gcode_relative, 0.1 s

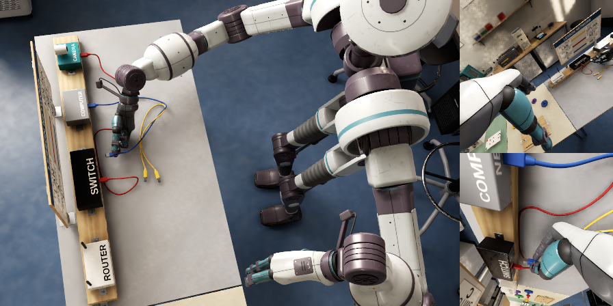R 761 14 64, 27 96 -4, -12 -1 -99, 0, tips 22 44 153, 24 71 154, 8 56 79. L 373 535 527, 0 0 -100, -100 0 0, 119, tips 21 14 152, 30 -130 154, 6 -130 154. Base. Camera 662 674 1711, -16 -35 -92, -98 13 12

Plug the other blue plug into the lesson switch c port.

T1 G91 G1 X5.4 Y0.9 Z-5.5
